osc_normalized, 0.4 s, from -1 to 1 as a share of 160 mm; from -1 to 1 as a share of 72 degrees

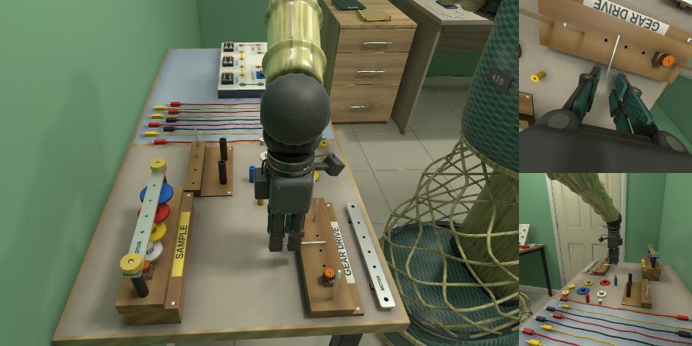R 709 222 54, 0 1 -100, 13 99 1, 26. Camera 817 577 499, -14 -75 -65, -98 18 1

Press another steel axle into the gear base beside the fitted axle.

[0.004, 0.000, -0.013, 0.000, 0.000, 0.000, 0.54]
